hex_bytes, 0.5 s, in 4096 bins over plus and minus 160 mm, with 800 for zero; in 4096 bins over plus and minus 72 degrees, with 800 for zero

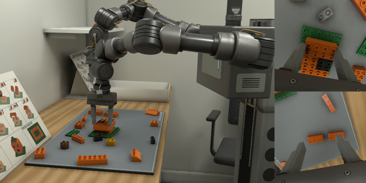R -172 266 1533, 0 100 0, -94 0 33, 61. L -134 396 1302, 0 100 0, -97 0 24, 57. Base. Camera 1242, 0 20 98, 100 -2 0

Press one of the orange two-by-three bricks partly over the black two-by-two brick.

80080080080080080071282F7EB7908018007F2652800800800
